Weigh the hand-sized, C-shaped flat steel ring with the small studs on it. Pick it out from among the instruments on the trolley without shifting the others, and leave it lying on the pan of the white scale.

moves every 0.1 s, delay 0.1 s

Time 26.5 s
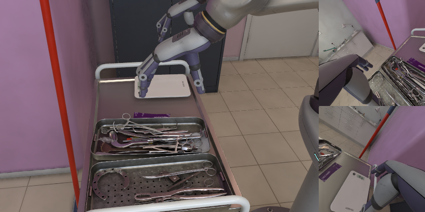C536 R515599492500600500401500511106t516488636i528615637m505616638r482616634 L505585386501600500599499489106t517512636i528385637m506384638r482384634

hold
Lm500501500
Lm500519500r501510502
Lm500542495r504541499
Lm500564476r506569479
Li500501500m500558461r505567459
Lr503540464
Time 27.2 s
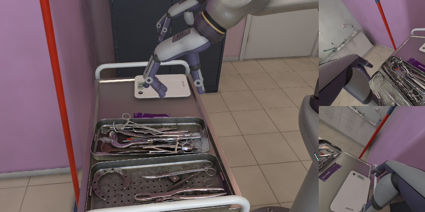C536 R515599492500600500401500511106t516488636i528615637m506616638r482616634 L505585386501600500599499489078t516512636i528385637m506451616r488453616

hold
Lr500505490
Li500501500r500503491
L498504499500499500500t500494501i499509501
L495509498500497500500t500489501i499514501
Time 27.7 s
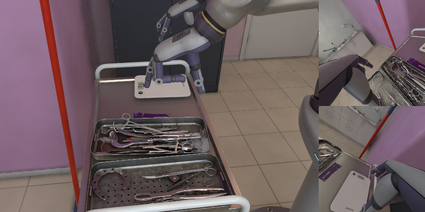C536 R515599492500600500401500511106t516488636i528615637m505616638r482616634 L505585386501600500599499490068t517511636i528389638m506463599r489469589

L489518497499493500500t500487501i499514501
L483528495499489501500t500488500i499512498
L479535494499487501500t500490498i499511490
L478538493499486501500t500490492i499511482
L477539493498485501500t500488483i499511479
